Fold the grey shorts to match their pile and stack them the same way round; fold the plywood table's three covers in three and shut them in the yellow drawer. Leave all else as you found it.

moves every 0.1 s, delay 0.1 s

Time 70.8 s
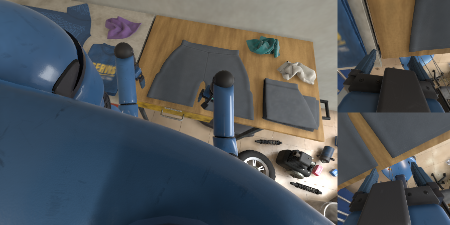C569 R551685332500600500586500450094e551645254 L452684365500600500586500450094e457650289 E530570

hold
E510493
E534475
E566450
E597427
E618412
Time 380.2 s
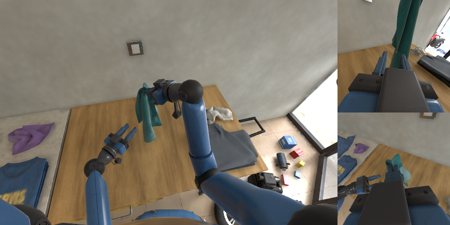C551 R476611366435553554564500577003e534642289 L454655352547510588588501453037e452653225 E500552

hold
hold
hold
hold
hold
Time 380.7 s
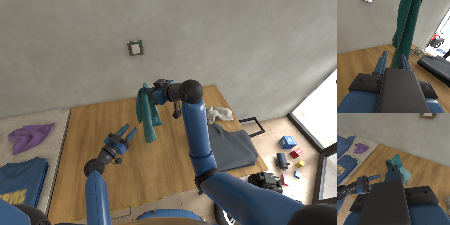C551 R476611366435553554564500577003e534642289 L454655352547510588588501453037e452653225 E500552

hold
hold
hold
hold
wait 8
L501499502
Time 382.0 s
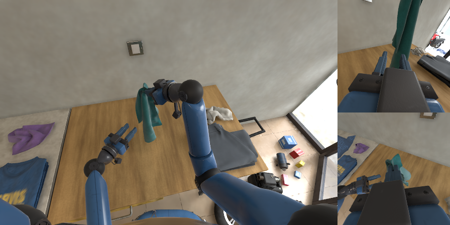C551 R476611366435553554564500577003e534642289 L454655352547510588588501453037e452653225 E500552

L503500505
L505500508
L506500511
L507500514
L508501515
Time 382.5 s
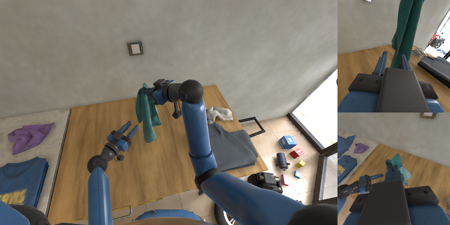C551 R476611366435553554564500577003e534642289 L457656357547510588588501453037e449653229 E500552

L508501515
L508500515
L507500514
L507500512
L505500509
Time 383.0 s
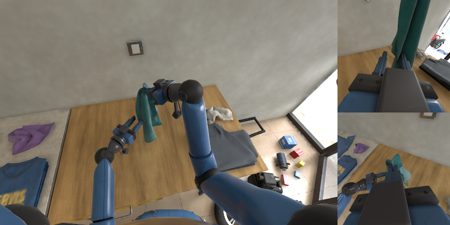C551 R476611366435553554564500577003e534642289 L461656365547510588588500453037e447654234 E500552

L503500505
L501500502
hold
hold
hold
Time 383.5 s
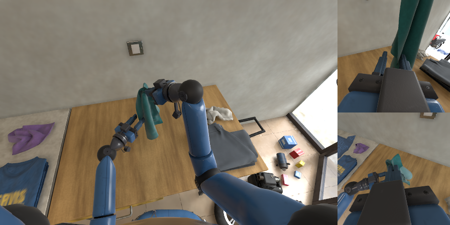C551 R476611366435553554564500577003e534642289 L462656367547510588588501453037e446655237 E500552

hold
hold
hold
hold
hold
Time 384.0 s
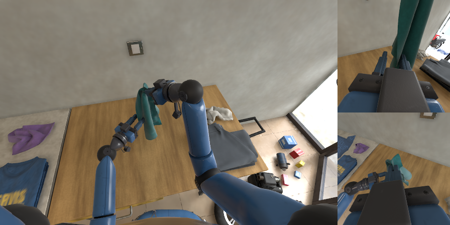C551 R476611366435553554564500577003e534642289 L462656367547510588588501453037e446655237 E500552

hold
hold
hold
hold
hold
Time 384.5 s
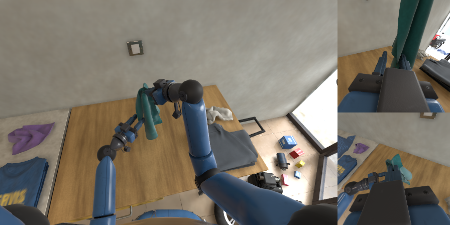C551 R476611366435553554564500577003e534642289 L462656367547510588588501453037e446655237 E500552

hold
hold
hold
hold
hold
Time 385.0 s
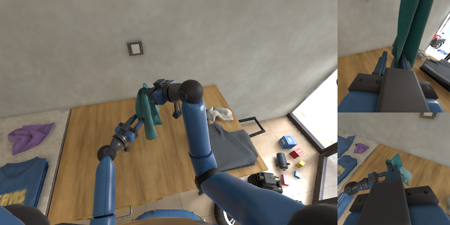C551 R476611366435553554564500577003e534642289 L462656367547510588588501453037e446655237 E500552

hold
hold
hold
hold
L500499500500500500489
L500499501500500500479
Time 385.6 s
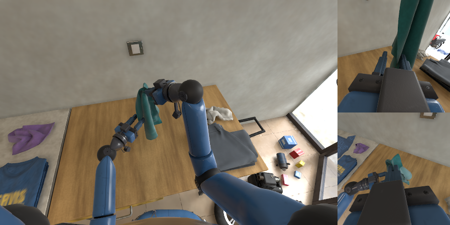C551 R476611366435553554564500577003e534642289 L462656367547510588588501453037e446655237 E500552

L501500502
L502500502500500500470
L502500502
L501500502
hold
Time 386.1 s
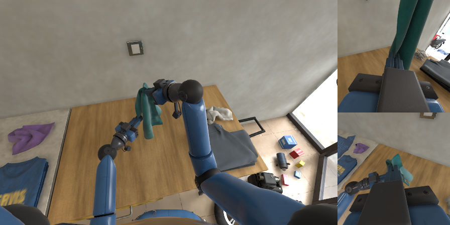C551 R476611366435553554564500577003e534642289 L462656368547510588588501453006e446655237 E500552

hold
hold
hold
hold
hold
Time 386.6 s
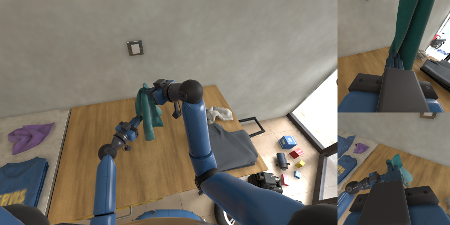C551 R476611366435553554564500577003e534642289 L462656368547510588588501453006e446655238 E500552

L500499500499500501500
L499499499
R501501500500499499500 L497498498499501502500
R502502500 L495498497498502504500
R503503500500498500500 L494497496498502506500
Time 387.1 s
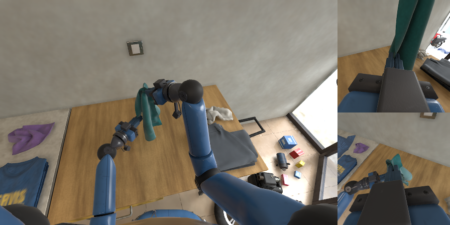C551 R477611366435553554563499577003e534642289 L462656368547512587588502452006e446655238 E500552

R504504500500498500500 L494497495497502506500
R504504500499498499500 L493497495497502507500
R504504499499497499500 L491496495497502508500
R504504500500497499500 L491495494496502508500
R505504500500497499500 L491495494496502509500
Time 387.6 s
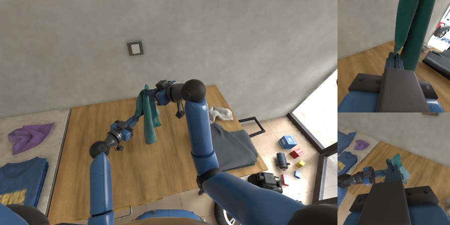C551 R479614366433554550560499580003e536643289 L457654365548524584585511448006e446655239 E500552

R505504500499497499500 L492495495496503509500
R505505500499497499500 L492495495496503509500
R504506500500497499500 L492494495496503509500
R505506500499497499500 L493494495496503509500
R505505500499497499500 L494494496496502508500
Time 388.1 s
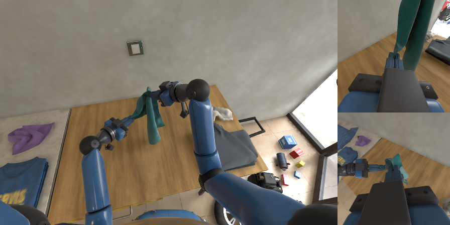C551 R481616367431556546555499583003e538643289 L453651362547538580580520443006e445655242 E500552

R504504500500498499500 L495494496497502508500
R504505500500498500500 L495493497497502508500
R505505500499497500500 L496491497497502507500
R505506500499497499500 L496490497496503508500
R505506500500497499500 L496488497496503509500
